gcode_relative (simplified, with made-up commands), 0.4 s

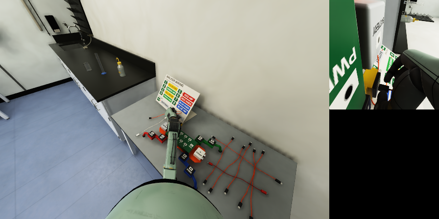R 761 -96 93, 65 -58 -49, 71 70 10, 12, tips 22 34 129, 23 78 131, 8 53 82, -13 48 74. Base. Head 0 44. Camera 112 0 772, 72 0 -69, 0 -100 0

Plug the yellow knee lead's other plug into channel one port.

G91 G1 X-8.8 Y7.9 Z7.1 A0.0 B0.0 C0.0 S12.2
M100 (middle) 0.0 -0.5 5.4
M100 (ring) -0.7 0.5 2.0
